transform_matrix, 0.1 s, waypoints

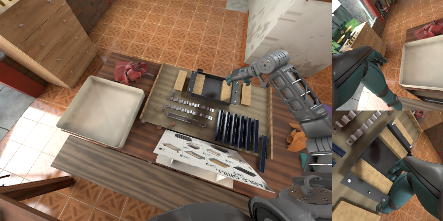R 493 -511 988, 0 -48 -88, 59 71 -39, 72, tips 15 3 125, 24 90 126, 7 90 125, -10 40 66. L 422 477 1227, 0 0 -100, -100 0 0, 96, tips 15 12 123, 21 -106 124, 4 -106 125, -13 -107 122. Base. Head -15 68. Camera 215 -15 1562, 36 -10 -93, -26 -97 0
right matrix: -0.810 0.586 -0.001 0.493 0.513 0.710 -0.482 -0.511 -0.282 -0.391 -0.876 0.988; gripper: 0.072; thumb: 0.015 0.003 0.125; index: 0.024 0.090 0.126; middle: 0.007 0.090 0.125; ring: -0.010 0.040 0.066
left matrix: -0.001 -1.000 0.001 0.422 -1.000 0.001 -0.001 0.477 0.001 -0.001 -1.000 1.227; gripper: 0.096; thumb: 0.015 0.012 0.123; index: 0.021 -0.106 0.124; middle: 0.004 -0.106 0.125; ring: -0.013 -0.107 0.122
base: 0.000 0.000 0.000
head: -0.261 1.187

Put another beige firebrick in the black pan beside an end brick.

right matrix: -0.814 0.577 0.062 0.482 0.520 0.773 -0.363 -0.554 -0.258 -0.264 -0.930 0.993; gripper: 0.073; thumb: 0.015 0.003 0.124; index: 0.024 0.091 0.126; middle: 0.007 0.091 0.125
left matrix: -0.001 -1.000 0.000 0.422 -1.000 0.001 0.000 0.476 0.000 0.000 -1.000 1.227
head: -0.251 1.184
